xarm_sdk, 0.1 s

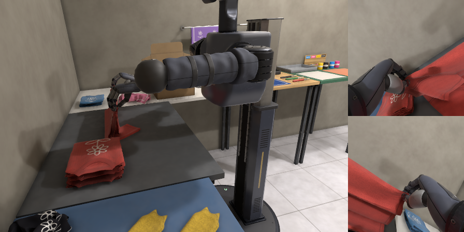R 520 -435 148, 80 0 -60, 60 1 80, 0, tips 19 49 121, 20 62 127, 4 51 123, -13 50 122, -28 52 109. L 517 -59 155, 47 1 -88, -88 -1 -47, 0, tips 15 -44 122, 17 -59 125, 3 -57 125, -13 -52 121, -28 -54 109. Base. Camera 484 847 457, -21 -90 -38, -97 25 -5
right.set_servo_cartesian([519.7, -435.1, 147.9, 126.6, 0.1, 90.3])
right.set_gripper_position(0)
right.move_thumb(18.9, 48.6, 120.9)
right.move_index(20.3, 61.6, 126.7)
right.move_middle(4.4, 51.5, 123.3)
right.move_ring(-12.7, 50.2, 121.9)
right.move_little(-28.0, 52.1, 109.2)
left.set_servo_cartesian([517.2, -59.2, 155.0, -151.7, -0.1, -89.1])
left.set_gripper_position(0)
left.move_thumb(15.1, -43.9, 121.6)
left.move_index(17.1, -59.3, 125.1)
left.move_middle(3.4, -56.8, 124.9)
left.move_ring(-12.5, -52.1, 121.5)
left.move_little(-27.8, -54.4, 109.1)
base.move(0.0, 0.0, 0.0)

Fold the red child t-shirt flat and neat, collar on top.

right.set_servo_cartesian([505.3, -435.9, 134.9, 125.1, 0.2, 90.3])
right.move_thumb(21.4, 78.0, 101.5)
right.move_index(19.8, 32.9, 113.7)
right.move_middle(5.1, 44.5, 119.9)
right.move_ring(-12.7, 50.1, 121.9)
right.move_little(-27.9, 52.1, 109.2)
left.set_servo_cartesian([501.8, -59.1, 140.2, -152.0, 0.0, -89.1])
left.move_thumb(20.8, -75.8, 102.4)
left.move_index(20.1, -35.3, 114.3)
left.move_middle(5.1, -46.0, 119.4)
left.move_ring(-12.5, -51.8, 121.4)
left.move_little(-27.8, -54.8, 109.1)
base.move(-0.1, 0.0, 0.0)
